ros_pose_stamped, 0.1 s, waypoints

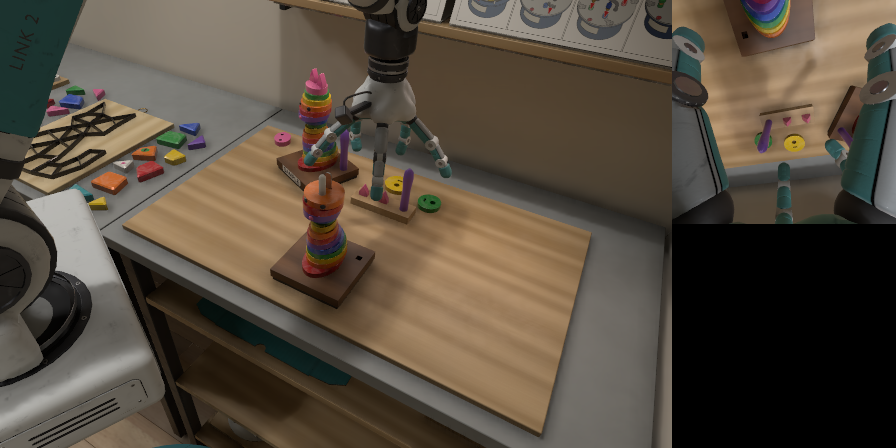R 602 103 139, -2 -2 -100, 64 77 -3, 148, tips 0 -115 131, 111 -36 130, 38 53 146, -38 53 147, -109 -36 131. Base. Camera 157 -409 570, 44 62 -65, 83 -56 3
pose: {position: {x: 0.6017, y: 0.1034, z: 0.1386}, orientation: {x: -0.340, y: -0.940, z: 0.013, w: 0.006}}
gripper: {position: 0.1476}
thumb: {thumb_x: 0.0000, thumb_y: -0.1152, thumb_z: 0.1307}
index: {index_x: 0.1114, index_y: -0.0363, index_z: 0.1295}
middle: {middle_x: 0.0384, middle_y: 0.0525, middle_z: 0.1464}
ring: {ring_x: -0.0383, ring_y: 0.0526, ring_z: 0.1469}
little: {little_x: -0.1088, little_y: -0.0358, little_z: 0.1311}
base: {forward: 0.0000, left: 0.0000, turn_left: 0.000}

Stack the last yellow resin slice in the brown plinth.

pose: {position: {x: 0.6452, y: 0.1217, z: 0.0886}, orientation: {x: -0.439, y: -0.899, z: 0.012, w: 0.003}}
gripper: {position: 0.1514}
thumb: {thumb_x: 0.0000, thumb_y: -0.1208, thumb_z: 0.1256}
index: {index_x: 0.1112, index_y: -0.0366, index_z: 0.1294}
middle: {middle_x: 0.0382, middle_y: 0.0524, middle_z: 0.1469}
ring: {ring_x: -0.0386, ring_y: 0.0529, ring_z: 0.1469}
little: {little_x: -0.1112, little_y: -0.0366, little_z: 0.1287}
base: {forward: 0.0001, left: 0.0000, turn_left: -0.001}
